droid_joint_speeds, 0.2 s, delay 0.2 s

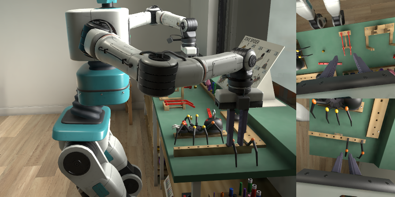R joints 71 60 -74 99 -99 90 -54, 463 -333 79, 0 2 -100, 100 2 0, 22. L joints 101 47 -102 115 -85 84 -113, 410 192 136, 0 0 -100, -2 100 0, 64. Torso joints 327. Base. Camera 161 -1146 497, 4 95 -31, 100 -5 -2

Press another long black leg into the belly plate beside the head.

[-0.03, -0.03, -0.01, -0.03, -0.03, -0.04, -0.01, 0.83, 0.00, 0.00, 0.00, 0.00, 0.00, 0.00, 0.00, 0.50, 0.000, 0.000, 0.000, 0.00]
